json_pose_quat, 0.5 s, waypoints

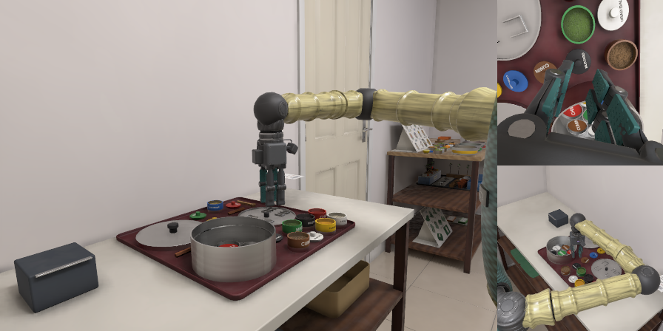R 642 -115 127, 0 1 -100, -68 74 0, 30. Base. Camera 325 672 361, 43 -89 -17, -90 -43 -4
{"arm": {"position": [0.642, -0.115, 0.127], "rotation": [0.002, -0.363, 0.932, 0.004], "gripper": 0.030}, "base": [0.000, 0.000, 0.000]}

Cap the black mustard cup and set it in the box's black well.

{"arm": {"position": [0.646, -0.122, 0.124], "rotation": [0.001, -0.369, 0.929, 0.002]}}
